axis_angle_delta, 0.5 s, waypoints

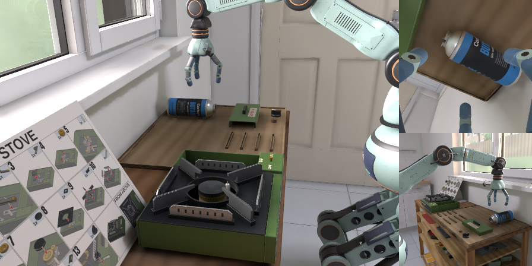R 608 -123 155, 0 0 -100, 100 0 0, 104, tips 0 -60 147, 52 30 146, -52 30 147. Base. Camera 292 1243 497, 22 -90 -37, -97 -22 -3

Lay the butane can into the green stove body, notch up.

position: 1.9 0.0 -5.4; rotation: -0.24 -0.97 -0.05 0.1; gripper: 10.4; thumb: 0.0 0.0 0.0; index: 0.0 0.0 0.0; middle: 0.0 0.0 0.0
